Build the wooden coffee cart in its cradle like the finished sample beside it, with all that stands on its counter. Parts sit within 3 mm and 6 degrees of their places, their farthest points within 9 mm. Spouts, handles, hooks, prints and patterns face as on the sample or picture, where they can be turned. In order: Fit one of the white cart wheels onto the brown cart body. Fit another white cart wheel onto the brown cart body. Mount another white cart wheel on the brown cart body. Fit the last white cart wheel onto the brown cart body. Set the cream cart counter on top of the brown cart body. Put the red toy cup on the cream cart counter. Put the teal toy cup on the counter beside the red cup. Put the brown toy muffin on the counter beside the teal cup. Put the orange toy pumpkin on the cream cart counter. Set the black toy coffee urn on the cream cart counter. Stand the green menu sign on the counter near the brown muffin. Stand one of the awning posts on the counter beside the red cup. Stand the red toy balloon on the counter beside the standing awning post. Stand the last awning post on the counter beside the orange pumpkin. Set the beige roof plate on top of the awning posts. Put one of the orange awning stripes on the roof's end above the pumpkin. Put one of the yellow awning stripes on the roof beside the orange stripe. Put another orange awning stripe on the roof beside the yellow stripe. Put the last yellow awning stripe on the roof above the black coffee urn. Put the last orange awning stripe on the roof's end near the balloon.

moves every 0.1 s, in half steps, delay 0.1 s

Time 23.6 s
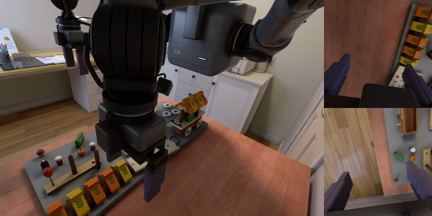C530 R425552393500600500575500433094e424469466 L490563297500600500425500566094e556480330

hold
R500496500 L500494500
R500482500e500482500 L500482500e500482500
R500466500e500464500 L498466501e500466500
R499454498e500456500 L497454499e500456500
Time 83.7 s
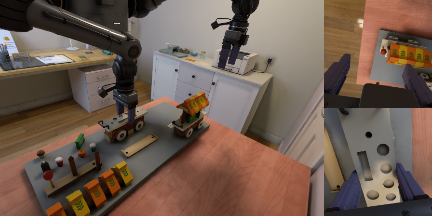C530 R468601391500600500424500565059e419502346 L569542419500600500434500425094e536458485

R498516501
R496520502
R495524503
R495524503
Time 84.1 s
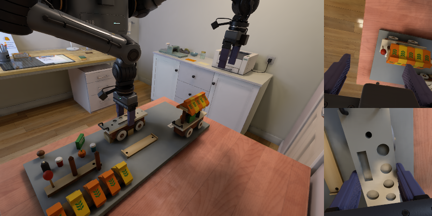C530 R468603391500600500424500565059e419504346 L569541419500600500434500425094e536458485

R495526503500500500500
hold
hold
hold
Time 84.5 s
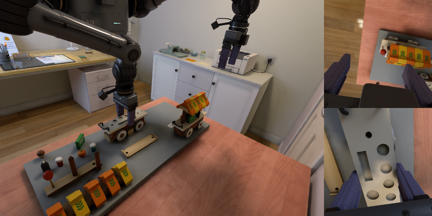C530 R468603391500600500424500565059e419504346 L569542419500600500434500425094e536459485

hold
R496514502
R500504500500500500512
R500502500
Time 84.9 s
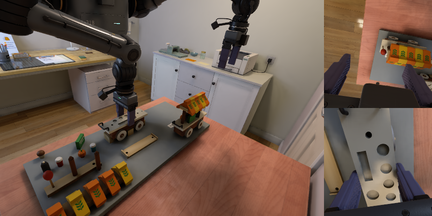C530 R468603391500600500424500565059e419504346 L569542419500600500434500425094e536459485

hold
hold
hold
hold
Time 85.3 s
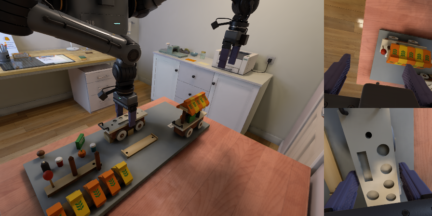C530 R468603391500600500424500565071e419504346 L569541419500600500434500425094e536459485

R500496500
R500482500
R495468496500500500465e496476497
R485460481e478468489
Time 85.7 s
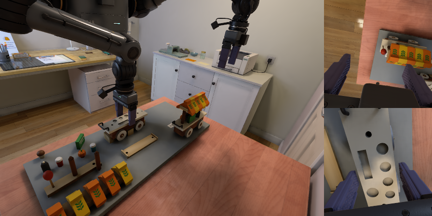C530 R468600391500600500424500565071e419503345 L569541419500600500434500425094e536458485

R471460466e461456482
R452468446e438450476 Le500502500
R437476431e412464474
R431486423e398482477
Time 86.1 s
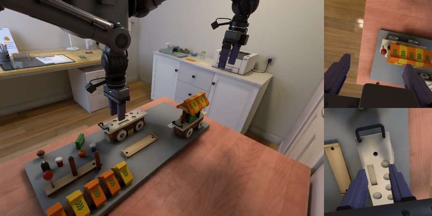C530 R460592382500600500424500565036e410494341 L569541419500600500434500425094e536458485

R429496424500502500500e397492484
R431508423e398500490
R433518422
R431526423501502502500
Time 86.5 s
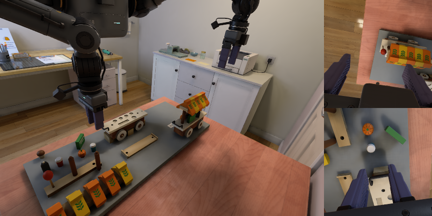C530 R445592364501600500425500566036e387491337 L569541419500600500434500425094e536458485

R432532425
R434534426
R439530430
R449524445
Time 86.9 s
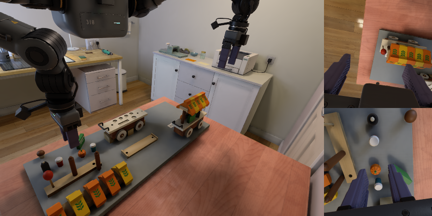C530 R431599348500600501425500567036e369495338 L569542419500600500434500425094e536458485

R465518462
R484510481
hold
hold
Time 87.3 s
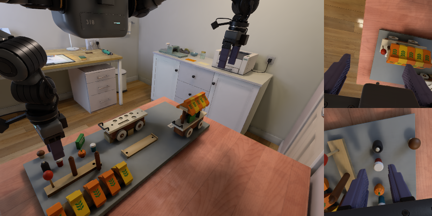C530 R424602341500600501425500567036e361496340 L569542419500600500434500425094e536458485

hold
hold
R500510500500502500500
R500524500
R501532502
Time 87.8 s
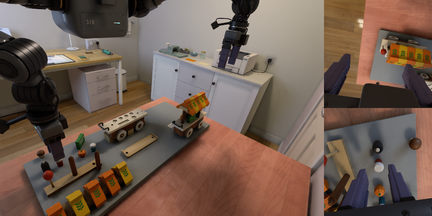C530 R424604341500600500426500567036e361496340 L569542419500600500434500425094e536458485

R501532502
R500530500
R500526500
hold
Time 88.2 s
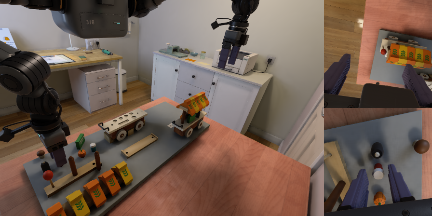C530 R425611341500600500426500567036e364499339 L569542419500600500434500425094e536458485

R500504500
hold
R500500500500500500464
hold
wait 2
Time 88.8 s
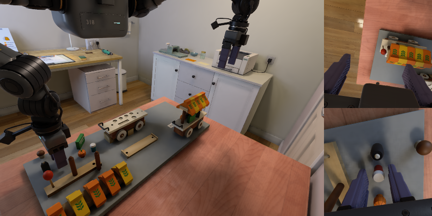C530 R425612341500600500426500567036e364500339 L569542419500600500434500425094e536458485

hold
hold
hold
hold
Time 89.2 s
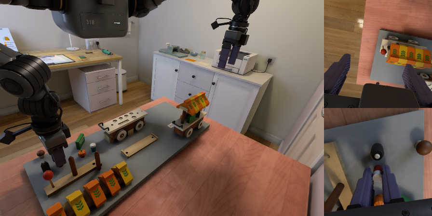C530 R425612341500600500426500567018e364500339 L569542419500600500434500425094e536458485

R500490500
R501474502
R510460511
R522452525e507478496
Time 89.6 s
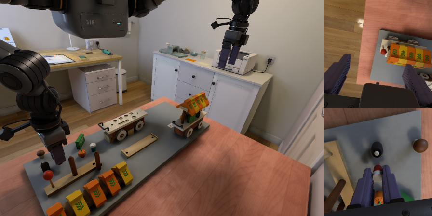C530 R425608341500600500426500567018e363499339 L569542419500600500434500425094e536458485

R536450542
R549452560
R558452573
R562452576500500500500
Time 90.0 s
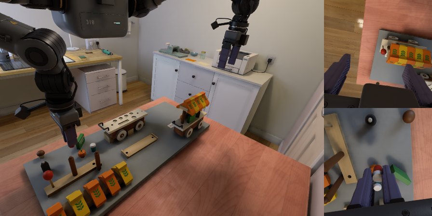C530 R433597352500600500426500567018e368495338 L569542419500600500434500425094e536458485

R562454576e579478493 Le500500500
R563460578e591476498
R566472579
R567488582
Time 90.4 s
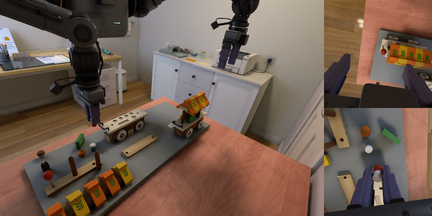C530 R447588369500600500426500567018e385491337 L569541419500600500434500425094e536458485

R567502585e614494520
R567510585e619482530
R567514580
R567516580
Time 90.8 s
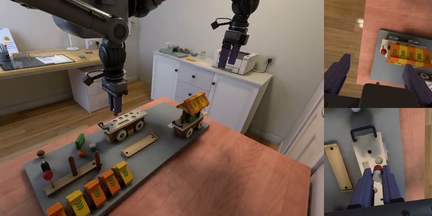C530 R462588388500600500426500567018e410489342 L569542419500600500434500425094e536458485

R557520570
R538524548
R519522524
hold
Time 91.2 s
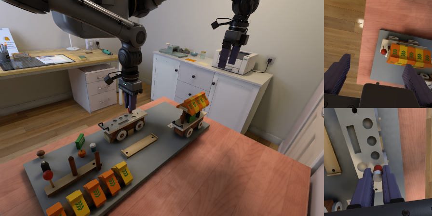C530 R472593401500600500426500567018e428493350 L569542419500600500434500425094e536458485

hold
hold
hold
R502504499
R502508499498498501500
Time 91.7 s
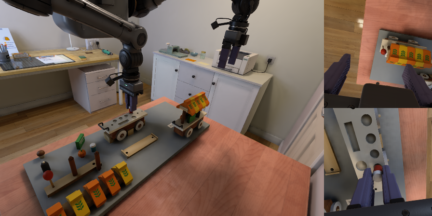C530 R472594402500600500426500567018e429494351 L569542419500600500434500425094e536458485

R500514500
R498516501
hold
R500504500
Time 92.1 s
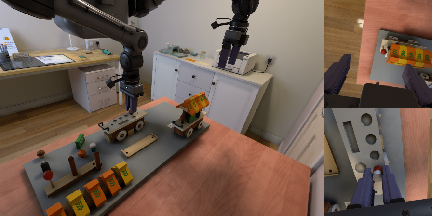C530 R472596402500600499425500567018e430496351 L569542419500600500434500425094e536458485

hold
hold
R500504500500500500510
R500504500500500500509
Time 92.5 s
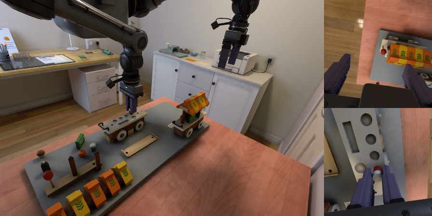C530 R472596402500600499425500567018e430496351 L569542419500600500434500425094e536458485

hold
hold
hold
hold
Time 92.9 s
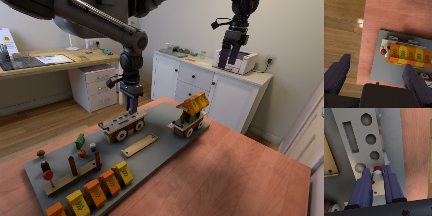C530 R472596402500600499425500567027e430496351 L569542419500600500434500425094e536458485

R499494498
R499480498e496480497
R496466493500500500509
R487462480
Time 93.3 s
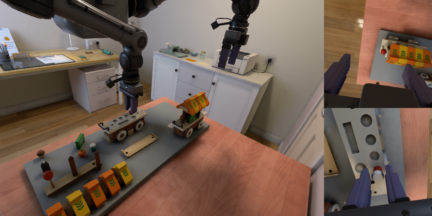C530 R472595401500600499425500567027e430494351 L569542419500600500434500425094e536458485

R473470460
R455486435
R444500419
R440508414e402496463
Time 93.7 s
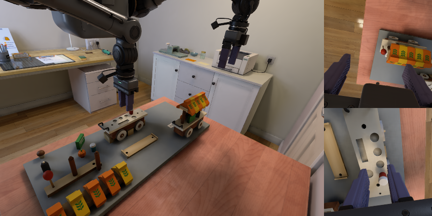C530 R467589393500600499425500567036e420490345 L569541419500600500434500425094e536458485

R441508413e401492470
R441508413500502500500e403494478
R443514417e409500484
R449534427500500500500
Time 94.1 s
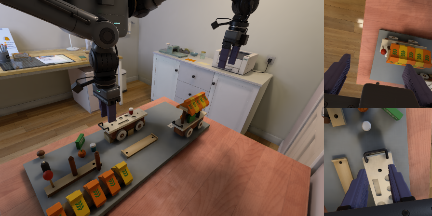C530 R454590373500600500426500567036e398489338 L569542419500600500434500425094e536458485

R460550440
R473554462
R488540481500500500500
R496522493
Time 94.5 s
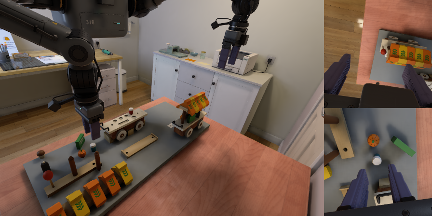C530 R445600360500600500426500567036e386493337 L569542419500600500434500425094e536458485

hold
hold
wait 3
R501498502
hold
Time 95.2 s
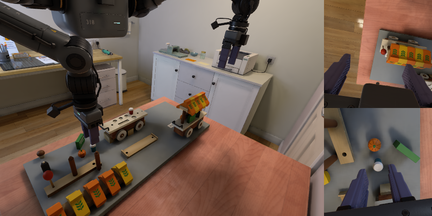C530 R445602359500600500426500567036e386495337 L569542419500600500434500425094e536458485

hold
R500512500
R502524499
R500532500
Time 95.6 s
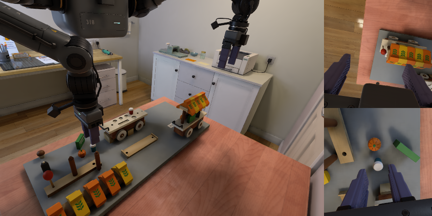C530 R445603359500600500426500567036e386495337 L569542419500600500434500425094e536458485

R500534500
R500530500
R500524500
R500514500
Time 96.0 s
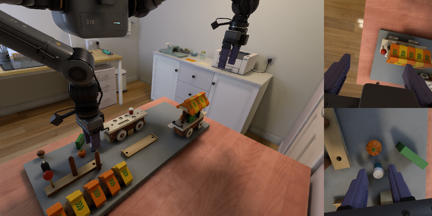C530 R445610359500600500426500567036e388499337 L569542419500600500434500425094e536458485

hold
hold
R500500500500500500463
hold
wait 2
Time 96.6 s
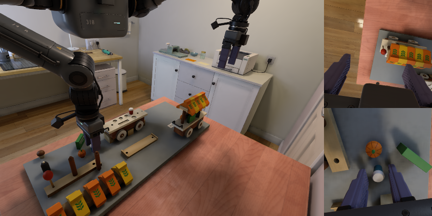C530 R445612359500600500426500567036e389500337 L569542419500600500434500425094e536458485

hold
hold
R500496500e504492500
R500482500
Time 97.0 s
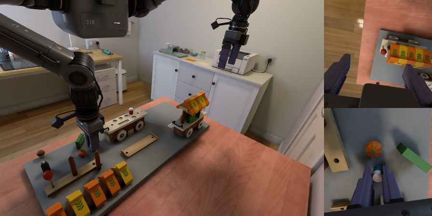C530 R445612359500600500426500567018e389499337 L569542419500600500434500425094e536458485

R501466502
R502452504
R506442508
R511426517
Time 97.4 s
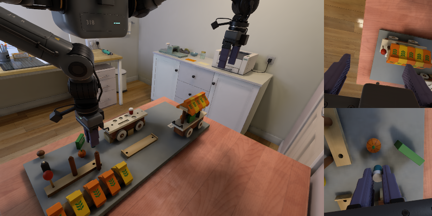C530 R445605360500600500426500567018e387496337 L569542419500600500434500425094e536458485

R518414527e507452501
R531428547
R544454567
R551476582
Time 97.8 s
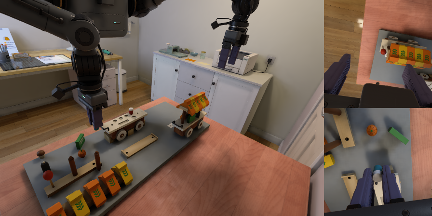C530 R449588366500600500426500567018e390488337 L569541419500600500434500425094e536458485

R556488586
R557494588e599498525
R555498584e594498530
R544512567e578508529
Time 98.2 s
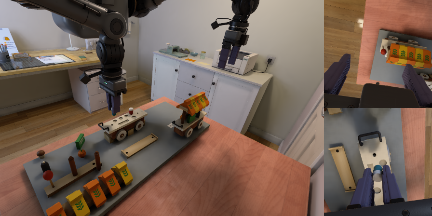C530 R462585387500600500426500567018e415486344 L569542419500600500434500425094e536458485

R532530549
R516542526
R506540508
R500524500
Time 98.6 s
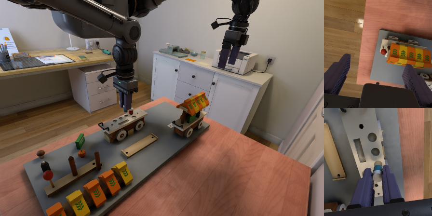C530 R468590396499600500426500567018e423490347 L569542419500600500434500425094e536458485

hold
hold
R500500500
hold
R501504502
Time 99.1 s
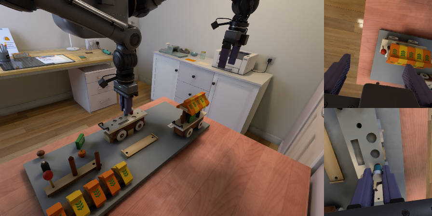C530 R468594396500600500426500567018e423493347 L569542419500600500434500425094e536458485

R501508502
R500514500
R498516501
R498510501
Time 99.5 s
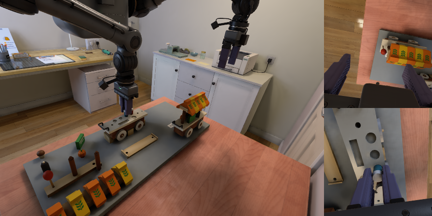C530 R468596396500600500426500567018e424494347 L569542419500600500434500425094e536458485

R500504500
hold
hold
R500504500500500500510
